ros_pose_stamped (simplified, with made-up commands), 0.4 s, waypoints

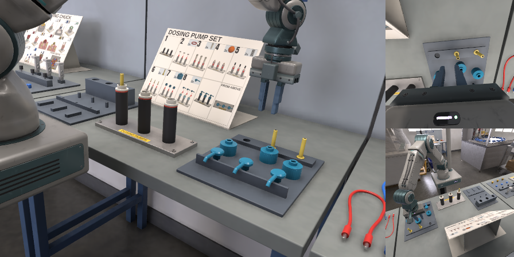R 548 -348 119, -1 1 -100, -2 -100 -1, 24. Base. Camera -199 -610 339, 78 51 -36, 57 -82 8
pose: {position: {x: 0.5477, y: -0.3477, z: 0.1190}, orientation: {x: -1.000, y: 0.010, z: 0.004, w: 0.004}}
gripper: {position: 0.0236}
base: {forward: 0.0000, left: 0.0000, turn_left: 0.000}

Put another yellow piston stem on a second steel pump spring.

pose: {position: {x: 0.5567, y: -0.3739, z: 0.0966}, orientation: {x: -1.000, y: 0.010, z: 0.001, w: 0.002}}
base: {forward: 0.0000, left: -0.0001, turn_left: 0.001}
